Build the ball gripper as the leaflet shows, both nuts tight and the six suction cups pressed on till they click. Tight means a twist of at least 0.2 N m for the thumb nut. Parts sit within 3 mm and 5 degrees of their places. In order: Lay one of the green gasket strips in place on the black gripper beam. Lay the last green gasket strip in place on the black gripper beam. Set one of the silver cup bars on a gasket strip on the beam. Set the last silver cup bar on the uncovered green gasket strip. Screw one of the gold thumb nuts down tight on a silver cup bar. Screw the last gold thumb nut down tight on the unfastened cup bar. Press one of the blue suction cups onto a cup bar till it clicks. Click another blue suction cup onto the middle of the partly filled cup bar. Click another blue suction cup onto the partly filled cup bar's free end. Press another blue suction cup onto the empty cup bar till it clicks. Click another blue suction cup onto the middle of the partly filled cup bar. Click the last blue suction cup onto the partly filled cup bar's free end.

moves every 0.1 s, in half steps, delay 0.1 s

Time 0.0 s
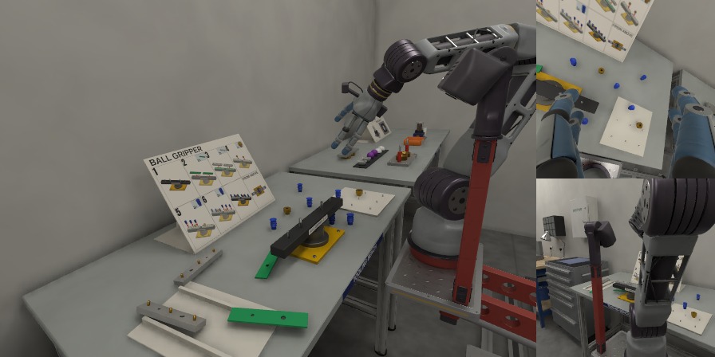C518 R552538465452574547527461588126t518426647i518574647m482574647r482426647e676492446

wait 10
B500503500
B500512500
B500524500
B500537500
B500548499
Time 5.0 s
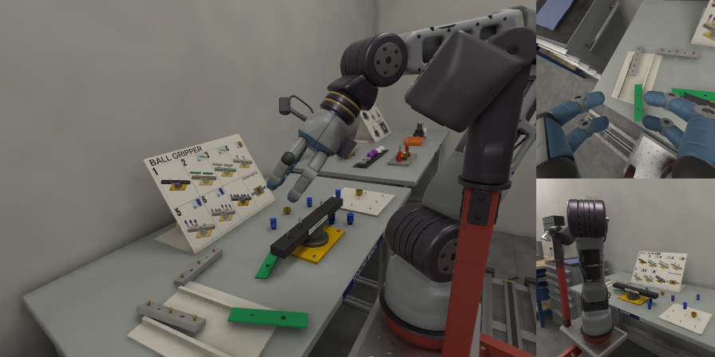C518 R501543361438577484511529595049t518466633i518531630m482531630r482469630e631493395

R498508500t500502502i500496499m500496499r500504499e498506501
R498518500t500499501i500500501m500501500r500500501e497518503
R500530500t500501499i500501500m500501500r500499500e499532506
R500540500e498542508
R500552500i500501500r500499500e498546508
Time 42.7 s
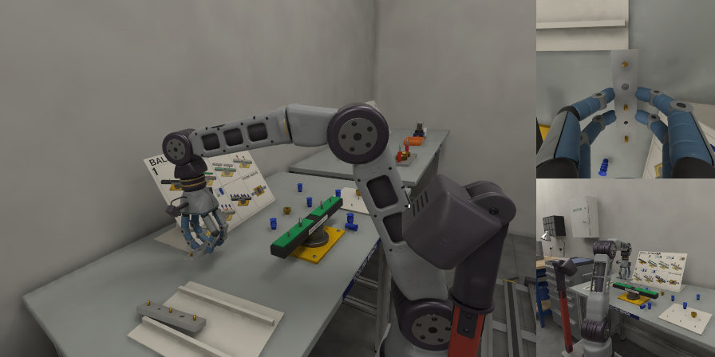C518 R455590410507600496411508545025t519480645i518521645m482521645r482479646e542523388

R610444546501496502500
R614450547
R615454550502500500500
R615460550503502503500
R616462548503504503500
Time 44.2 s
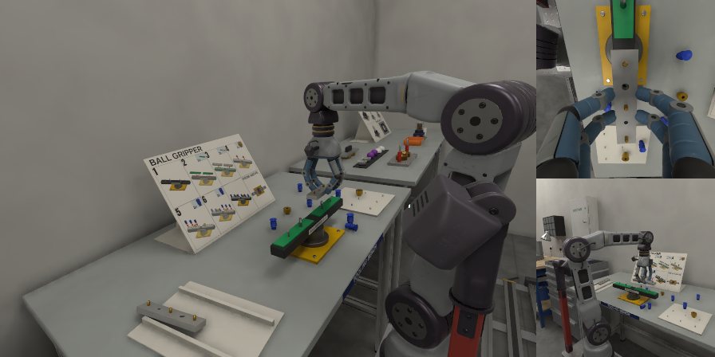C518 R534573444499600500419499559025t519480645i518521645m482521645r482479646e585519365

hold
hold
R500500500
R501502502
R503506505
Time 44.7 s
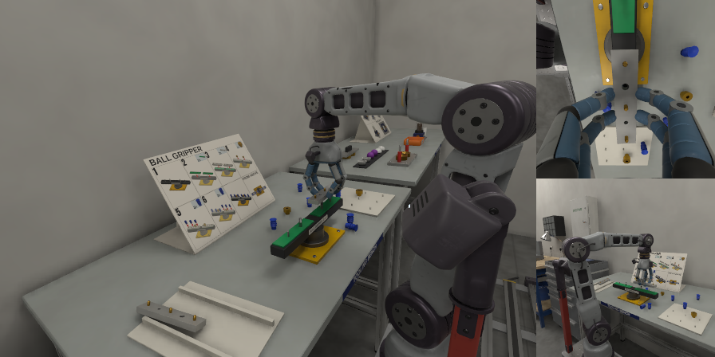C518 R534576444500600500420500560025t519480645i518521645m482521645r482479646e585519364

R505508505500498502500
R505508505
R503508505
R501510502500500502500
R500510500
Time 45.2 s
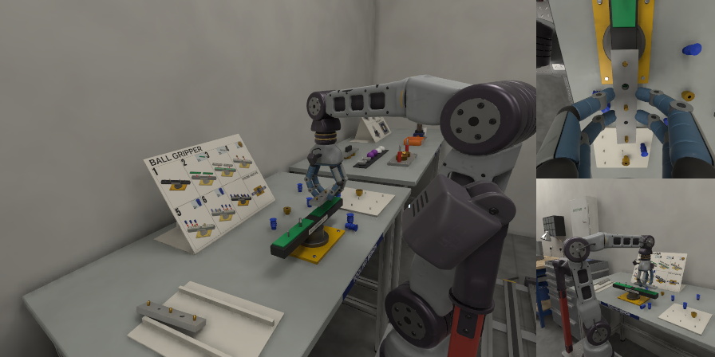C518 R535578446499600500419499559025t519480645i518521645m482521645r482479646e585519364

R500512500
R500512500
R502512500
R500510500
R500510500
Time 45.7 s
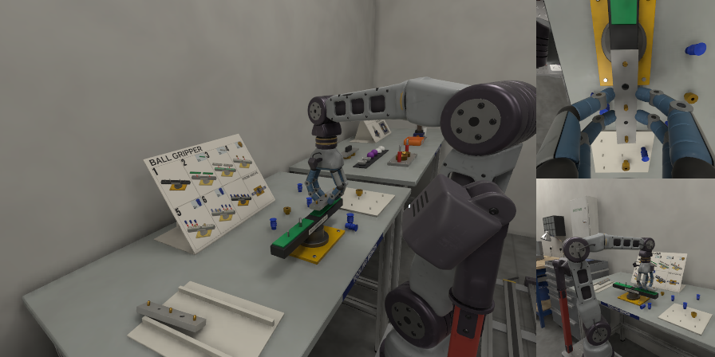C518 R535581446498600500419498559025t519480645i518521645m482521645r482479646e585519364

R500510500
R500512500
R500512500
R500512500
R500508500
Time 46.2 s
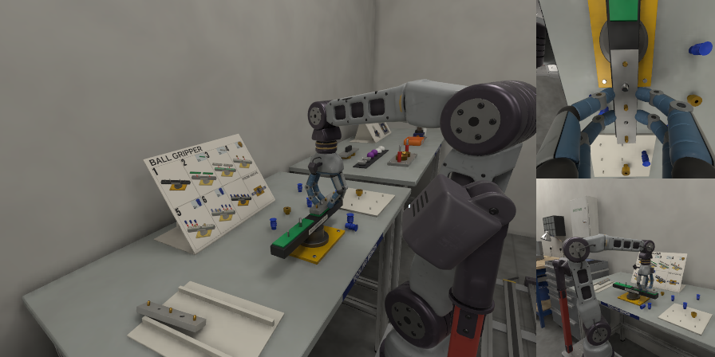C518 R535584446498600500419498559025t519480645i518521645m482521645r482479645e585519364

hold
hold
R500500500
hold
R500500500
hold
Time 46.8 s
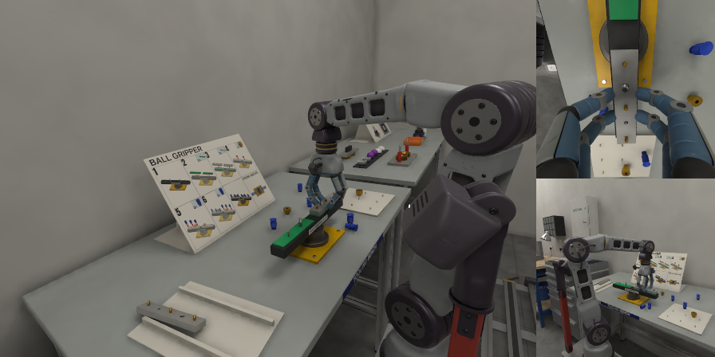C518 R535584446498600500419498559025t519480645i518521645m482521645r482479645e585519364

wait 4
R500504500t500520491i500471487m500472487r500530486
R500506500500502500500t500507498i500489497m500490497r500511497
R500506500500504500500t500499500i500500501m500500501r500500501
Ri500501500r500499500
R500506500500502500500m500501500
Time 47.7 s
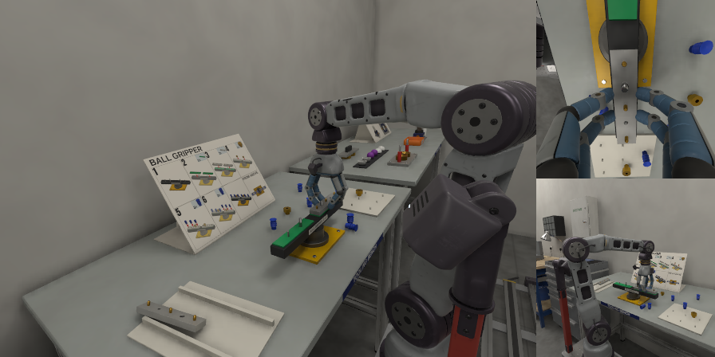C518 R535585446498600501420498560028t519478646i518522645m482522645r482478646e585519364

R500500500500504500500t500500499i500500499r500500499
R500480500t500498500i500502500m500502499r500498500
R499458498500504500500t500493500i500507500m500507500r500492500
R489446487499514506500t500491501i500508501m500508501
R474444473497530512500t500494501m500506501
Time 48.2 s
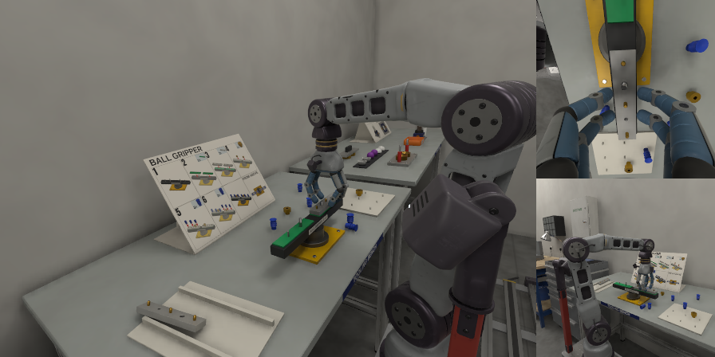C518 R535581446498600501422498562035t519474646i518525645m482525645r482475646e585519364

R456454454493548519500
R441466440488564524500
R431478429485572527500
R428488426480572528500
R427494422478570530500
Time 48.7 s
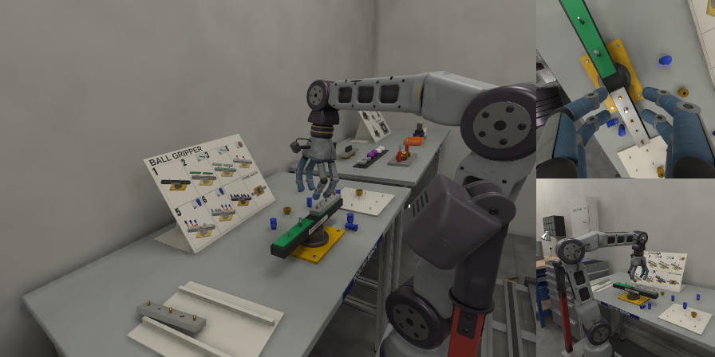C518 R523571433482598498457493590047t519468647i518531646m482531646r482469646e591520359

R425500421474566529500
R422504418472562528500
R422510418470560528500
R420514416468554527500
R420516416466550527500
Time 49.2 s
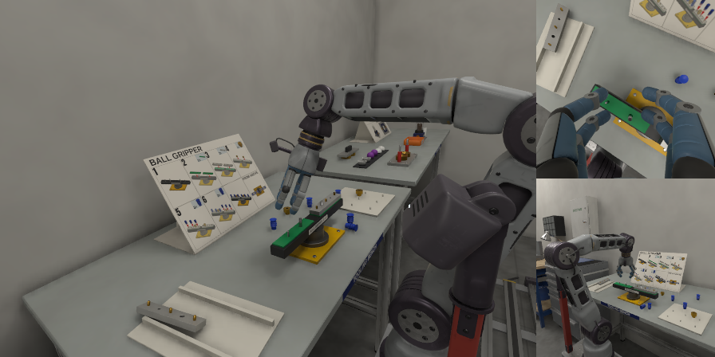C518 R503570413458591496513511599047t519468647i518531646m482531646r482469646e603523357

R418518417469544525500
R418520415471538526500
R416524415473530524500
R416526415476524521500
R416530415483514518500
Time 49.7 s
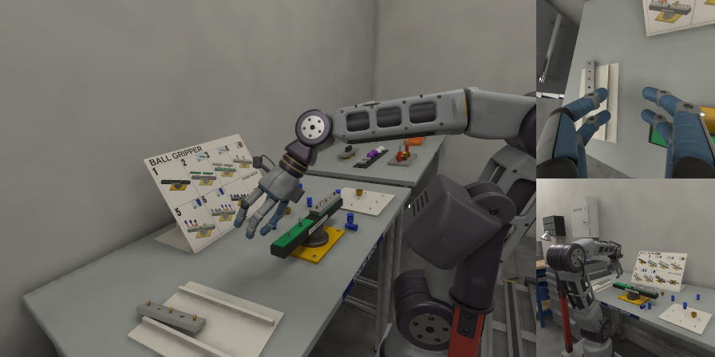C518 R482575392438578493542540581047t519468647i518531646m482531646r482469646e611524368

R418532415491506518500
R422534418502496517500
R428534426509488515500
R440530437516482510500
R454524453519482507500
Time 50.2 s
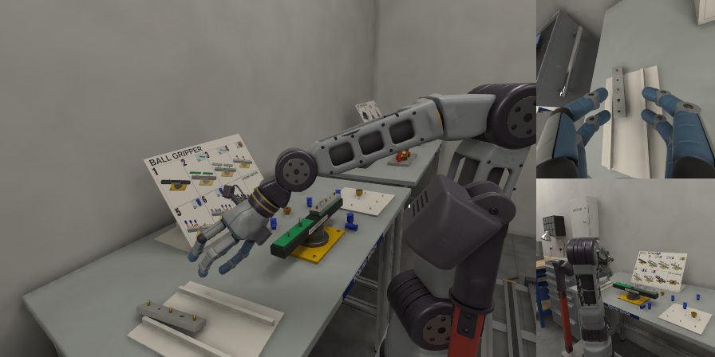C518 R461582371428569492539550578047t519468647i518531646m482531646r482469646e599520379

R474514473514488503500
R490506489504494501500
hold
hold
R489510501492504490500
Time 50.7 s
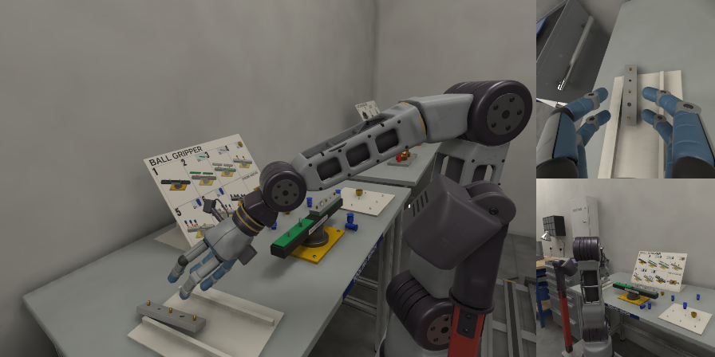C518 R455585364427568491530544585047t519468647i518531646m482531646r482469646e592519380

R477518502485508478500
R467524502484504465500
R465524501487496455500
R463526501490488448500
R463526501495480447500
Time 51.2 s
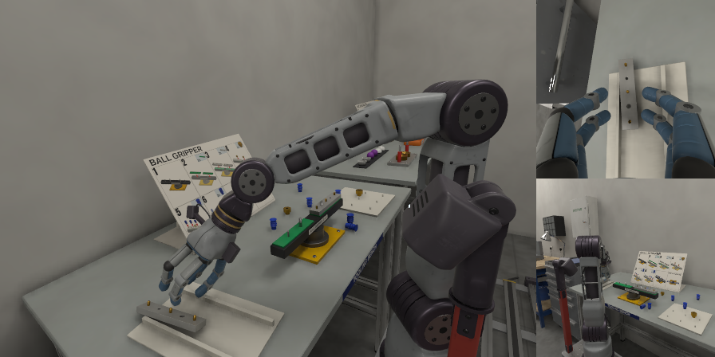C518 R450590365443581486542543580047t519468647i518531646m482531646r482469646e578517379

R467524500498476452500
R471524501498476458500
R480522499498478467500
R486524497498484477500
R493526494499492487500
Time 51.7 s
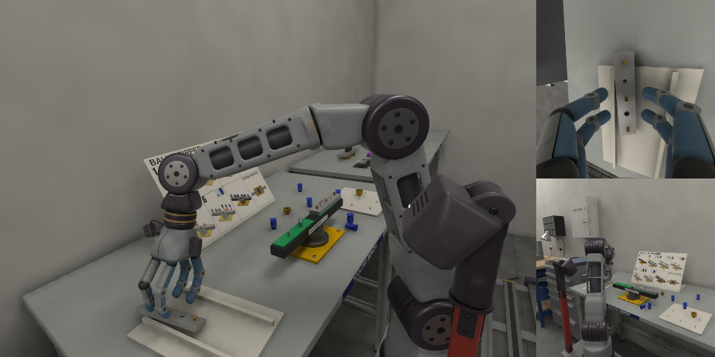C518 R443597364483596476541529587047t519468647i518531646m482531646r482469646e548521379

R495528495
R497518495
R499508498
Rr500499501
Ri500501501m500501501
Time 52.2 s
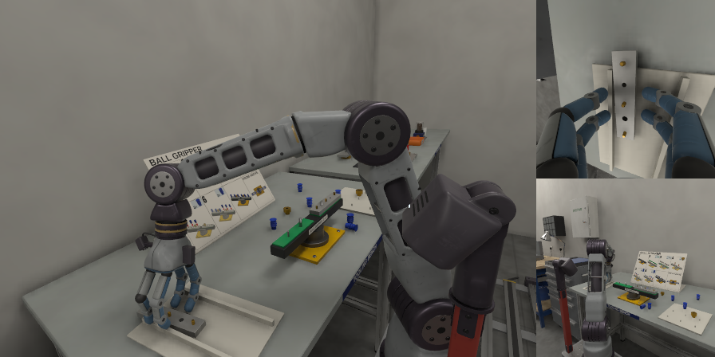C518 R442601363489596476539527588046t519468647i518531646m482531646r482468646e542523379

R500502500
R501486504
R504468509500496502500m500502501
R504462509495476511500m500501500
R503472505490452522500
R503482503488432532500m500499500
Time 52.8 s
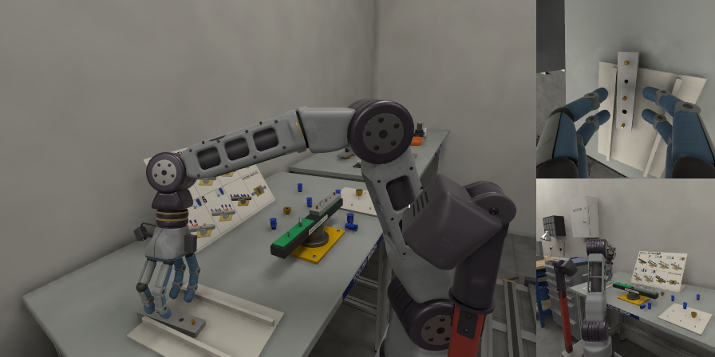C518 R443595365487595472528530591047t519468647i518532647m482532647r482468647e544522379

R501484502490420541500
R501482504490416549500
R501484502491418553500
R501484502492420556500
R500484500493424558500
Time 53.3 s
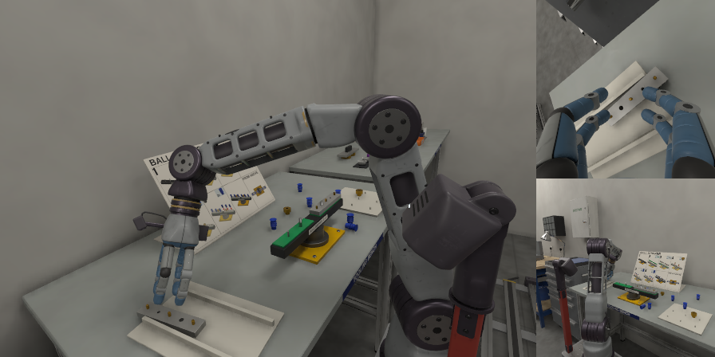C518 R443591365478585452451533581047t519468647i518532647m482531647r482468647e549521382

R500482502496434557500
R501484502497446551500
R500482500498460541500
R500484500499472529500
R500490498500484515500
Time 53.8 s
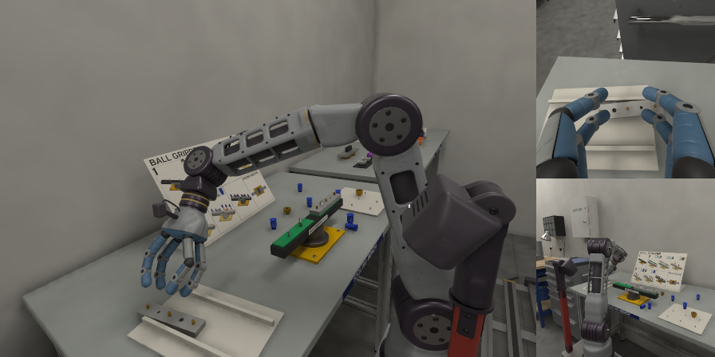C518 R443586364471572437411504545047t519468647i518532647m482531647r482468647e551520384

hold
hold
hold
R497516495t500502500i500498500m500498500r500502500
R497530489t500503500i500495499m500496499r500504499
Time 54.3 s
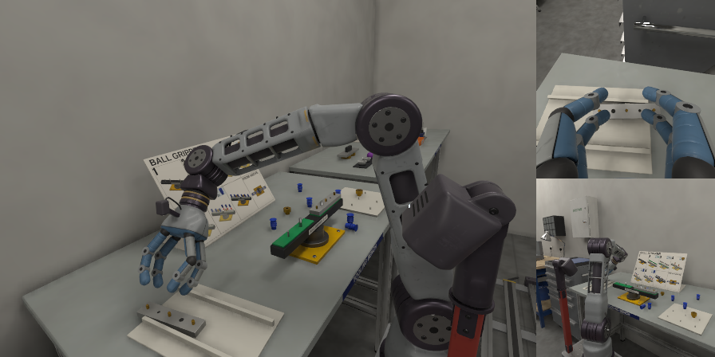C518 R443585364471571435409501541047t519468647i518532647m482531647r482468647e551520384

R494540484500502500500t500507498i500489497m500489497r500511497
R496538484t500502500i500498500m500498500r500502500
R495536486t500499501i500502501m500503501r500498501
R496528491t500497501i500505501
R497518495
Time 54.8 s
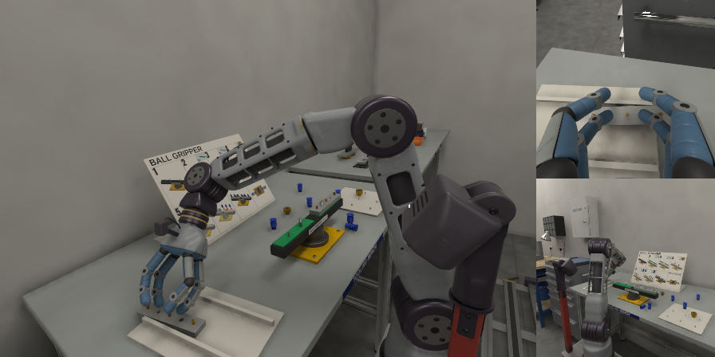C518 R442595361471571436409501542040t519472647i518527647m482527647r482472647e549521384

Rm500501500
hold
hold
R500502500501500502500
R500506500
R500510498
